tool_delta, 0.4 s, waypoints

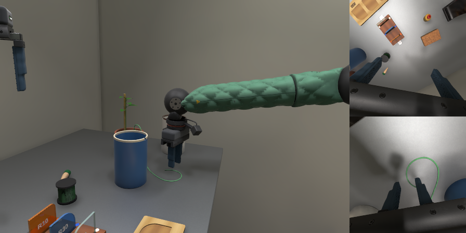R 15 322 698, 0 100 0, -51 0 -86, 33. L -323 44 361, 0 100 0, -90 0 -44, 110. Camera 357, 1 23 97, 100 -5 0

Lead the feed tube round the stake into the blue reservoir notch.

R501501527500500500500 L500500500
